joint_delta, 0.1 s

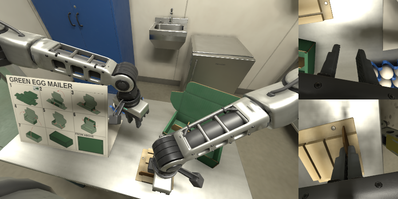R joints 89 2 -121 119 72 -63 28, 231 11 47, 0 0 -100, -100 -6 0, 2. L joints 100 44 -114 123 86 -71 61, 359 149 141, 3 -2 -100, 30 95 -1, 30. Torso joints 472. Base. Head 16 45. Camera 118 22 528, 68 19 -71, 27 -96 0

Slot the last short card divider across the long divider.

R507502507507507496501502 B500500500
